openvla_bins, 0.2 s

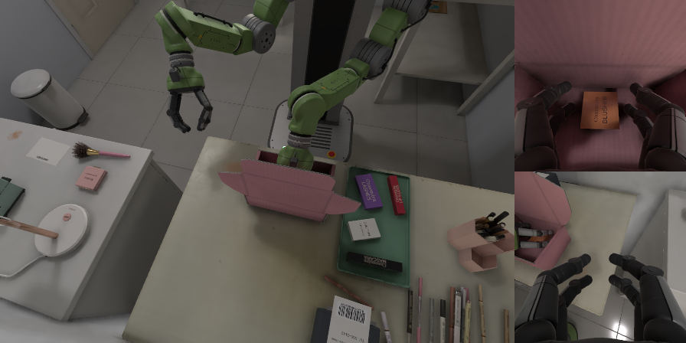R -173 -122 683, 12 96 24, -99 11 3, 26, tips 18 -21 147, 18 21 146, -18 21 146, -18 -21 146. L 85 74 697, -14 94 31, -96 -21 19, 85, tips 18 51 147, 18 -50 147, -18 -47 147, -18 46 147. Base. Camera 691, -8 -45 -89

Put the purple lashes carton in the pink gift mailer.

128 128 128 128 128 128 53 128 128 128 128 128 128 128 128 128 128 128 128 128 127 127 128 128 128 174 128 128 128 128 128 128 128 128 128 128 128 128 128 128 128
